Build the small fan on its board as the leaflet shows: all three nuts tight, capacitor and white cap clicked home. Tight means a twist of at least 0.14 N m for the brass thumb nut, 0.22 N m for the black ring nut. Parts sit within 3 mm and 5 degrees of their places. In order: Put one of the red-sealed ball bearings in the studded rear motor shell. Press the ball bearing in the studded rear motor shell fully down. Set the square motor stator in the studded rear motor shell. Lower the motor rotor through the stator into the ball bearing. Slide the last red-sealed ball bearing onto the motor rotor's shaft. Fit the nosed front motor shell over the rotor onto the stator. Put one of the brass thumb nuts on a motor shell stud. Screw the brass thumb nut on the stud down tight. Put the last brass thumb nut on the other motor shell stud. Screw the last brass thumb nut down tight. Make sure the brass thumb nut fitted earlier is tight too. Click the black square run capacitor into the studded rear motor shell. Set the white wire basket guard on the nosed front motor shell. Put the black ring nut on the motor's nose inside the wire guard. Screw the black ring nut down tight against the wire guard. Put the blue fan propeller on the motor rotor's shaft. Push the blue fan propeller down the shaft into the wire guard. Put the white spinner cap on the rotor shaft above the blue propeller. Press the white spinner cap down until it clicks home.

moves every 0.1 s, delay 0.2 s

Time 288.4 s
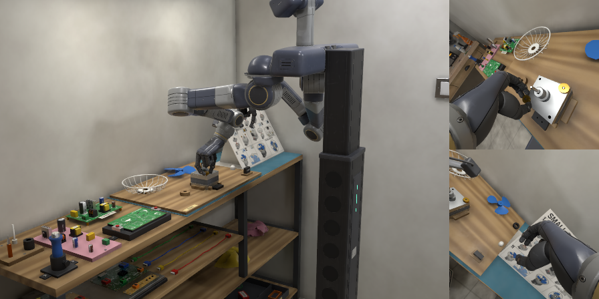C514 R522605796500600500406500534029t515525624i524569625m506569625r490541566l479539559e600610793 L480638729501600500580499560016t515468623i524438624m507437625r490459558l478459552e463564686

L501500498500522500500t501483495i499507498m500508497r499499498l500499498e496488496
L500499498500539500500t502479492i499510497m500510496r500500497l501500497
L499499499500546500500t501482493r500500497l501500497e492476486
L499499499501548500500t501481493i498509497r500500497l501499498e492473481
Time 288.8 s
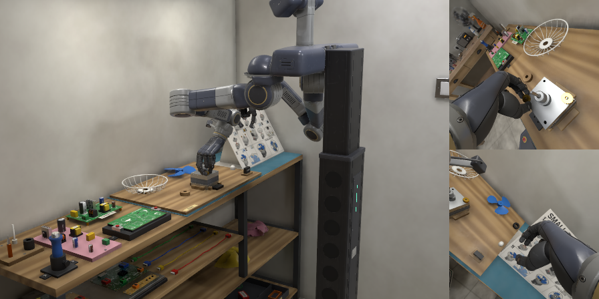C514 R522605796500600500406500534029t515525624i524569625m506569625r490541566l479539559e600610793 L480638729500600500585500553012t516466624i524438625m506440624r490459564l479460557e462560684

L499499499501547500500t501482494m500508497l500500498e492470477
L500499500500547500500r500500497l500500498
L500499500500547500500t501481493l500500498e495472469
L500499500501543500500t501486495i499506498m500506497e497471469
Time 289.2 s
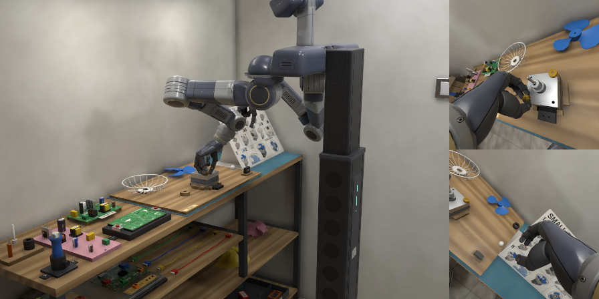C514 R522605796500600500406500534029t515525624i524569625m506569625r490541566l479539559e600610793 L480639728501600500600499492011t516466624i523439625m506440624r490460561l479460555e459551678

L501499500501525500500t500495498i500502499m500502499r500500501l500500501
L501499500501503500500t500501500i500499500m500499500
L501499501501478500500t500502500i500498500m500498500e500513515
L501499501500460500500t500502500i500498500m500498500
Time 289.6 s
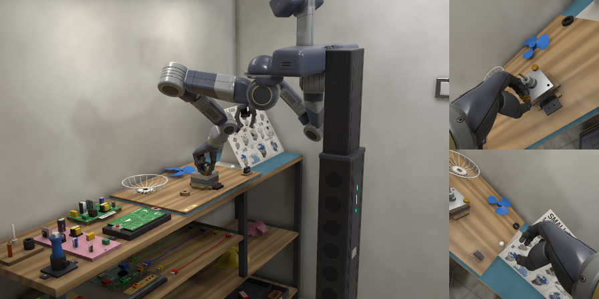C514 R522605796500600500406500534029t515525624i524569625m506569625r490541566l479539559e600610793 L480638728500600500579500438012t516466624i523438625m506440624r490460559l479460553e458540667

L501499500500453500500i500499500e505531531
L501500499500452500500i500501500e507527530
L501500498499452500500
L501500498499452500500e509528521
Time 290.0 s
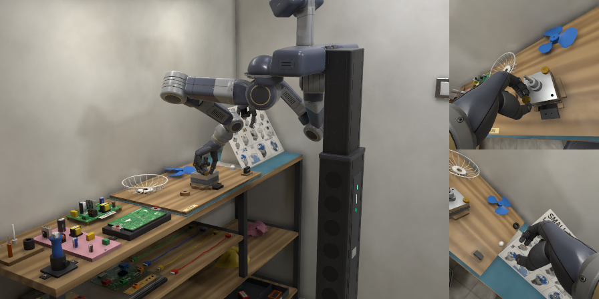C514 R522605796500600500406500534029t515525624i524569625m506569625r490541566l479539559e600610793 L480638729500600501599500483018t515469624i523436625m506437625r490460560l479460554e459549676

L501500498499452500500
L501500499500457500500t500498501i500502501m500503501r500500506l500501505e507515513
L501500499500476500500t500497500i500500501m500501500
L500499499500498500500t501489497i499504499m500504498r499499502l500500502
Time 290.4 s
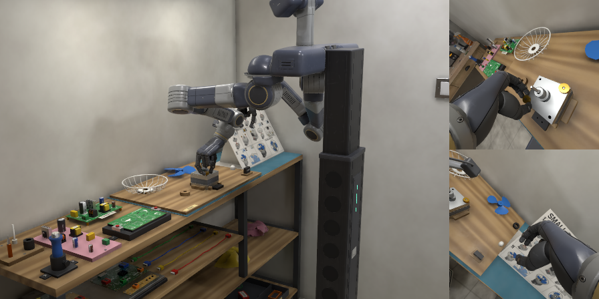C514 R522605796500600500406500534029t515525624i524569625m506569625r490541566l479539559e600610793 L480638729500600500584500554017t515469624i523438625m506437625r490460560l479460554e462561685

L501500499500521500500t502482493i499508497m499507496r500500497l501499498e497489497
L500499499500539500500t502482493m499508496r500500497
L500499499500547500500t501482494i499510497m500509497r500500497l501499498e493477487
L499499499501548500500r500500497l500500498e492473482
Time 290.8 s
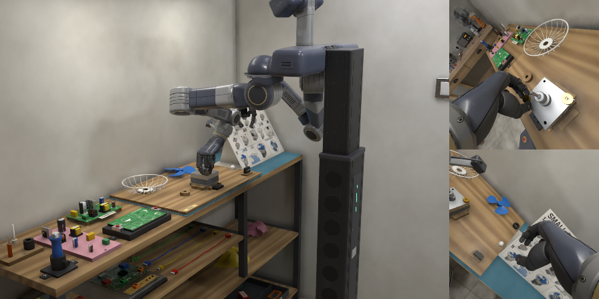C514 R522605796500600500406500534029t515525624i524569625m506569625r490541566l479539559e600610793 L480638729500600500580500560012t516466623i523438625m506439624r490459564l479461558e463561686

L499499499501547500500l500500498
L500499499501547500500r500500497l500500498e494472473
L500499500500547500500
L501499500500543500500t500487496i499505498m500505498l500500499
